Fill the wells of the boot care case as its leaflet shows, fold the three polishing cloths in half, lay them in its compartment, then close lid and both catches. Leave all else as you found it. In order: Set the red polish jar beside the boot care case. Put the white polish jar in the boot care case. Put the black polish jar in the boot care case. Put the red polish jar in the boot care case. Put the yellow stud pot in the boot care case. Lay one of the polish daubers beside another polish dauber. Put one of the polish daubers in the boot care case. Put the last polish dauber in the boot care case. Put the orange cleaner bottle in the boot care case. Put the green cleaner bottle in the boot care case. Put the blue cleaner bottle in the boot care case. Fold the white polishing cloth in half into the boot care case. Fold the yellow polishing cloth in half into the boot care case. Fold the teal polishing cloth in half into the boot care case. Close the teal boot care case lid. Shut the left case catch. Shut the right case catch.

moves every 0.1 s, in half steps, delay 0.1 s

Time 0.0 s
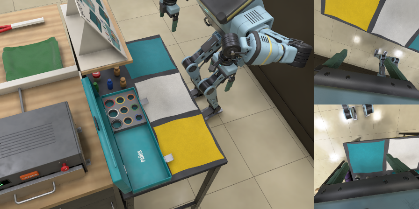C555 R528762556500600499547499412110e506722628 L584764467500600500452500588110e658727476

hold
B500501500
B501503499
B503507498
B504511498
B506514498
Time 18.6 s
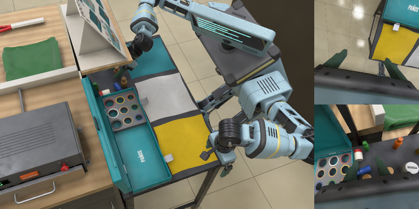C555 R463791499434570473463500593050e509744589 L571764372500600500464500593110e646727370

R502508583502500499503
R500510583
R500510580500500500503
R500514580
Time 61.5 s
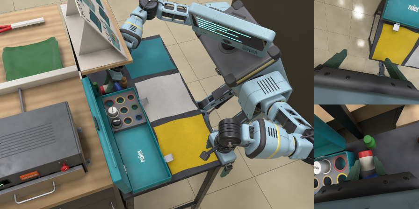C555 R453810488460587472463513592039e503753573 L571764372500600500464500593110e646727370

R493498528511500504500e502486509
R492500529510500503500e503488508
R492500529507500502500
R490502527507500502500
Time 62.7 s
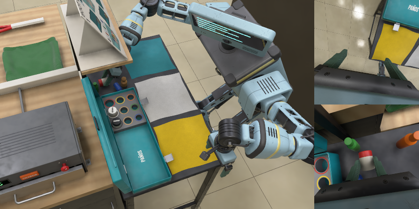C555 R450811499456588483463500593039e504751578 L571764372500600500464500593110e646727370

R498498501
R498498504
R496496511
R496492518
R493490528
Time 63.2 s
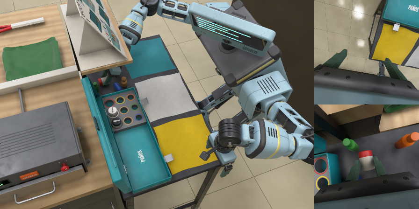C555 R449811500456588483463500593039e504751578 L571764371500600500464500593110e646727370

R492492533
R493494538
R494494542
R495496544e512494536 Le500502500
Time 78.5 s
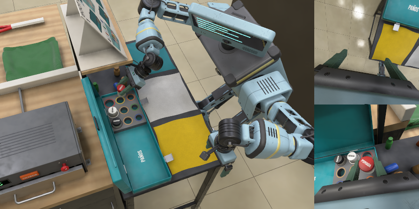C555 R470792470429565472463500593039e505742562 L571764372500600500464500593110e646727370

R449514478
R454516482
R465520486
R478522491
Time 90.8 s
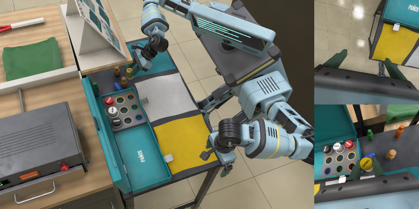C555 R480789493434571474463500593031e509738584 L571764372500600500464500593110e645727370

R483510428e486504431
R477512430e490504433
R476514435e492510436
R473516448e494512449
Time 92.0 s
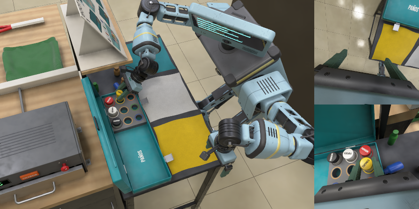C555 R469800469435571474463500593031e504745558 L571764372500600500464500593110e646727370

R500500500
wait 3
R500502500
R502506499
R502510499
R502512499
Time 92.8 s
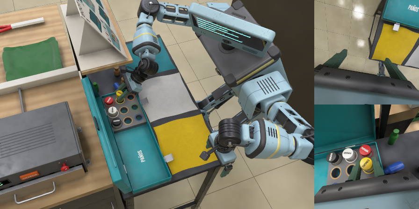C555 R469802469434571474463500593031e504745558 L571764372500600500464500593110e646727370

R501516502
R501518502
R500520500
R500518500
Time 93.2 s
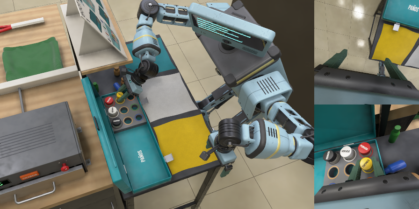C555 R469805469434571474463500593031e503747558 L571764372500600500464500593110e646727370

R500516500
R500510500
hold
hold
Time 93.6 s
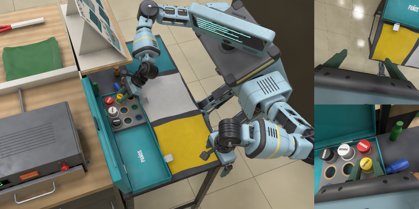C555 R469808469434571474463500593031e503749557 L571764372500600500464500593110e646727370

R500500500
hold
hold
R500500500500500500510
R500500500500500500508
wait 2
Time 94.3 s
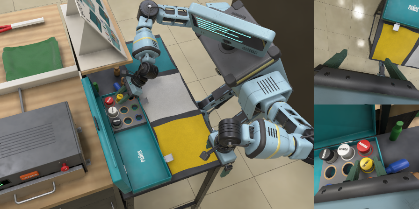C555 R469808469434571474463500593039e503749557 L571764372500600500464500593110e646727370

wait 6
R501498502
R505492504
R514480505
R522470509
R528460511
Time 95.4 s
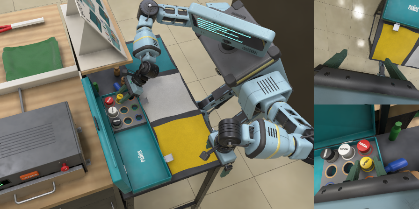C555 R471806470435571474463500593039e503748558 L571764372500600500464500593110e646727370

R532454516500500500503
R529456526
R522464539500500500503e508474537
R513474560e510476560
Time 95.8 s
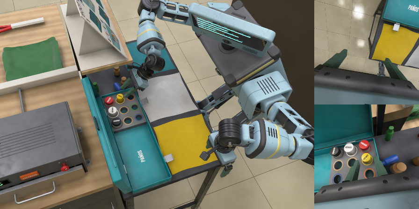C555 R477797474434571474463500593042e504743562 L571764371500600500464500593110e646727370

R504484579
R500492593
R495494594500500500504
R490498590
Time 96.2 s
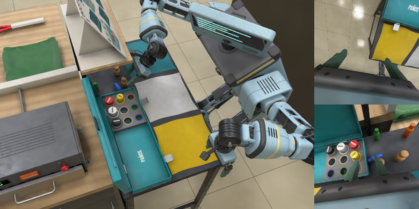C555 R479793489434571474463500593044e507740579 L571764372500600500464500593110e646727370

R485502584
R478508574
R472514566
R473518558e526516551
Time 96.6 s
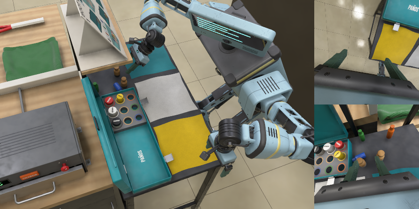C555 R476793507434570473463500593048e513743598 L571764372500600500464500593110e646727370

R476514548
R484506529
R492504516
hold
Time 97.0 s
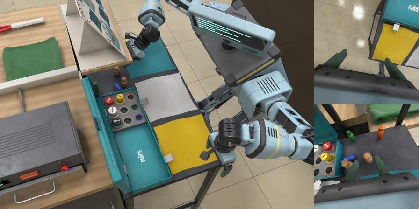C555 R471796517434571473463500593048e517747607 L571764372500600500464500593110e646727370

hold
R500500500
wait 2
R497502500
R495504496500500500497
R488512494
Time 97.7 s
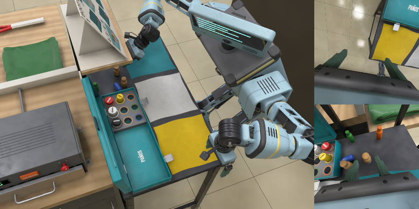C555 R470796518434571473463500593048e517747607 L571764372500600500464500593110e646727370

R481520492
R476528488
R474528485500500500495
R475526486
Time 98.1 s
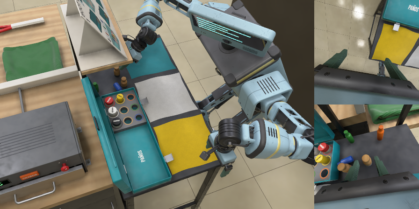C555 R467800516434571474463500593045e516748605 L571764372500600500464500593110e646727370

R479522488
R487516492
R493508498
hold
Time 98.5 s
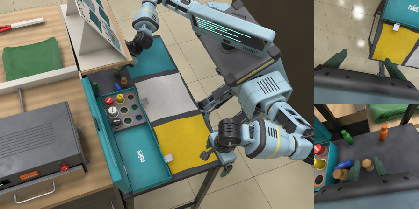C555 R462805514434571474463500593040e513750602 L571764372500600500464500593110e646727370

hold
hold
R500500500500500500495
hold
R500500500500500500495
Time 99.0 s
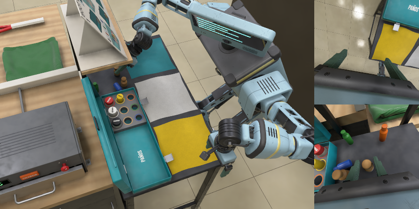C555 R462805514434571474463500593035e513751602 L571764372500600500464500593110e646727370

hold
R500500500500500500495
hold
R500500500500500500495
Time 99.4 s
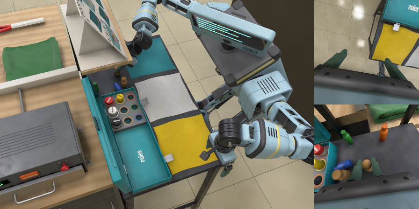C555 R462805514434571474463500593026e513751602 L571764372500600500464500593110e646727370

hold
hold
hold
R500500500500500500495
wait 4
R500498500
R503492500
R504486502
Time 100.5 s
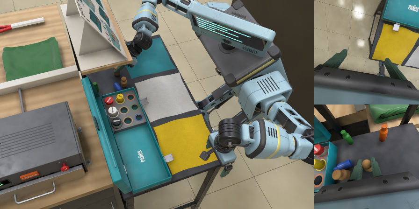C555 R462805514434571474463500593024e513750602 L571764372500600500464500593110e646727370

R510480503
R515476506
R518474507
R518478507e509484508
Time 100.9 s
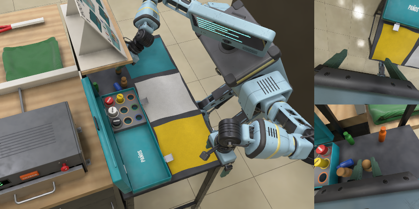C555 R464800515434571474463500593024e514749603 L571764372500600500464500593110e646727370

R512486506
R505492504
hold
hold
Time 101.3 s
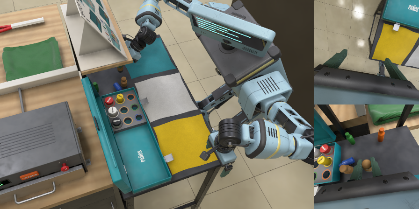C555 R466797516434571474463500593024e516747605 L571764372500600500464500593110e646727370

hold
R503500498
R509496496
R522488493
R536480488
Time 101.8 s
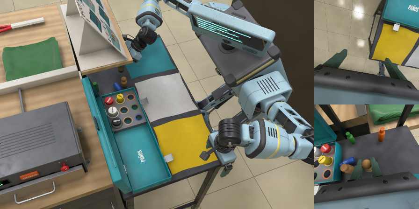C555 R468797515434571474463500593024e516747605 L571764372500600500464500593110e646727370

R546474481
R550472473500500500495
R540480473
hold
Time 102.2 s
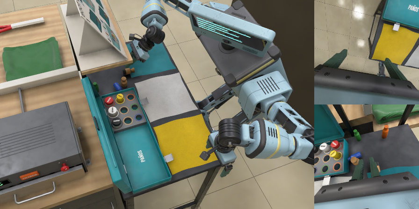C555 R477792510434570473463500593014e515743602 L571764372500600500464500593110e646727370

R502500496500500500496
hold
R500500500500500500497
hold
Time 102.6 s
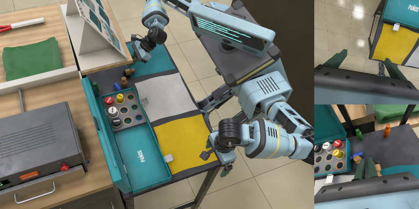C555 R478791509434570474463500593005e514742600 L571764372500600500464500593110e645727370

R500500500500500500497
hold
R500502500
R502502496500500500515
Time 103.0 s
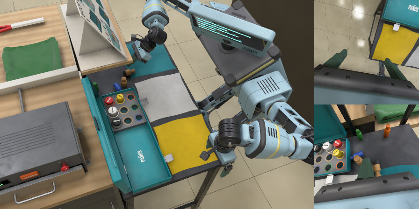C555 R479791509434570474463500593000e514742600 L571764372500600500464500593110e646727370

R506504488
R508508481500500500527
R510510477
R511512474500500500515
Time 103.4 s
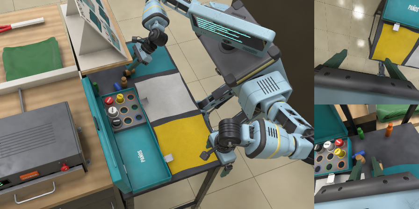C555 R480792507434571474463500593034e513742598 L571764372500600500464500593110e646727370

R511516474
R512520476
R510522480
R506520485
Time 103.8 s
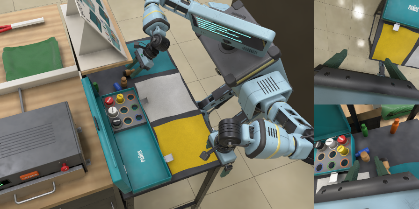C555 R482796501434570474463500593045e510743591 L571764372500600500464500593110e646727370

R504512492
hold
hold
R500500500
hold
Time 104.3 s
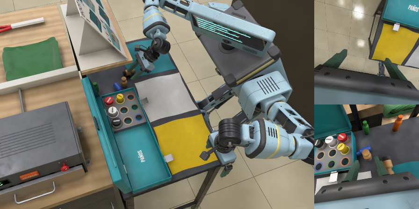C555 R483798500434570474463500593045e509744589 L571764372500600500464500593110e646727370

hold
R499502498
R496504498
R490512497
R485520494
R478528491
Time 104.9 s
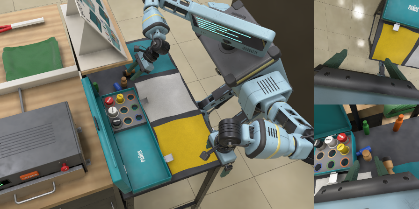C555 R482799499434571474463500593045e508745588 L571764372500600500464500593110e646727370

R474532489
R474534489
R474534489e494510485
R476530491e495506486
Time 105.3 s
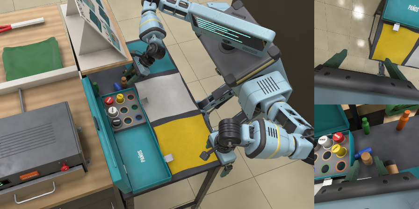C555 R476807497434571474463500593045e506749585 L571764372500600500464500593110e646727370

R481522492e494514489
R489514496e496514495
R494506499e499506498
Re500502497
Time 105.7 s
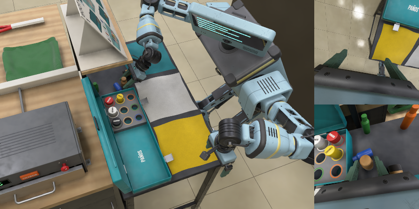C555 R473811496434570474463500593045e506751584 L571764372500600500464500593110e646726370

R500502500
hold
R500500500
R500500500500500500492
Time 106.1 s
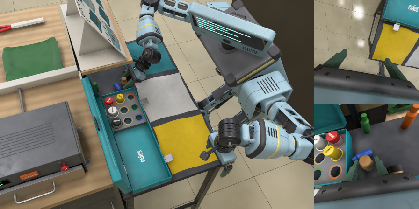C555 R473811496434570474463500593045e506751583 L571764372500600500464500593110e646727370

hold
R500500500500500500492
hold
R500500500500500500492
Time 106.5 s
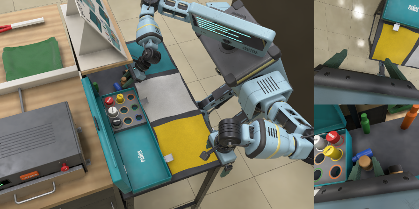C555 R473811496434570474463500593031e506751583 L571764372500600500464500593110e646727370

hold
R500500500500500500492
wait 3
R500498500
R501496502
R503488500
R503480500
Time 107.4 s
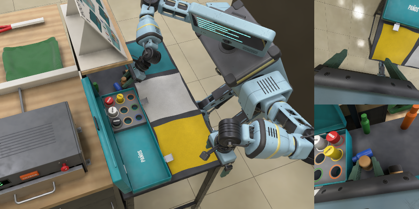C555 R473811496434570474463500593031e506751584 L571764372500600500464500593110e646727370

R506468501
R507458500
R509452496
R512454486
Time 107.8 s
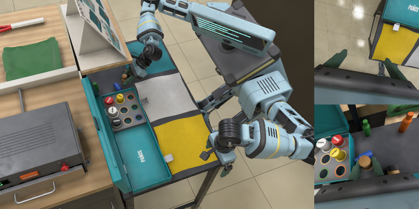C555 R474805496434570474463500593031e506748585 L571764372500600500464500593110e646727370

R517466470e499470468
R520480453e493478448
R523490440
R526496435
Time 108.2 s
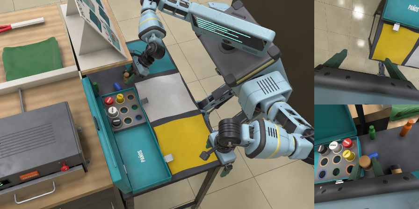C555 R477797490434570474463500593031e506743579 L571764372500600500464500593110e645727370

R527500432
R524500429
R523502428
R524504425e504496419
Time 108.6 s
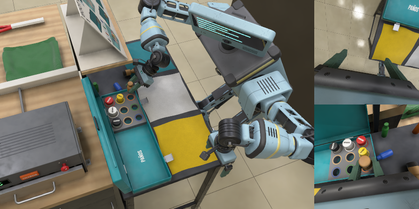C555 R482797475434571474463500593031e504742563 L571764372500600500464500593110e646727370

R521504424
R519502426
R515504426
R507506432
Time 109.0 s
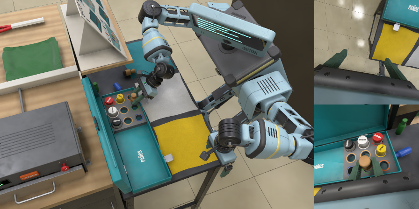C555 R487798457434571474463500593030e507743542 L571764372500600500464500593110e646727370

R493506440
R477506450
R470510457
R471514464
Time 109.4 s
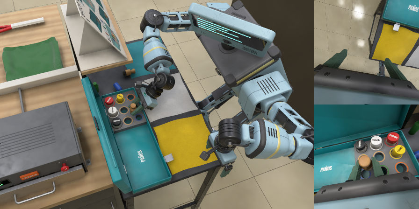C555 R485799445434571474463500593030e509746532 L571764372500600500464500593110e646727370

R479514476
R489514488
R495512496
R497506500
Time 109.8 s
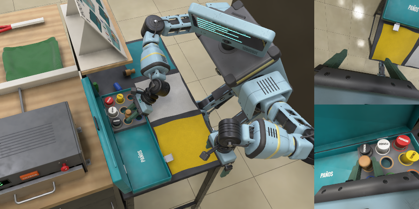C555 R481802441434571474463500593030e509748530 L571764371500600500464500593110e646727370

hold
R500500500
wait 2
R500500500
hold
R500504500
